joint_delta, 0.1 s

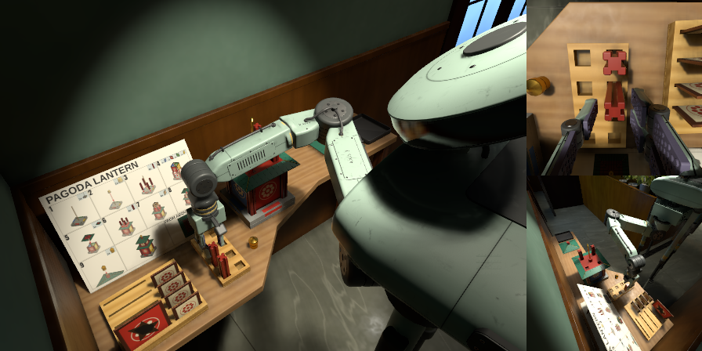R joints 44 104 -92 122 101 -81 84, 619 121 106, 0 0 -100, 13 99 0, 38. Torso joints 605. Base. Camera 56 422 889, 56 -50 -66, -69 -73 -4

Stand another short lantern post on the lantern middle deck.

R499495491501491505502472 B500500500
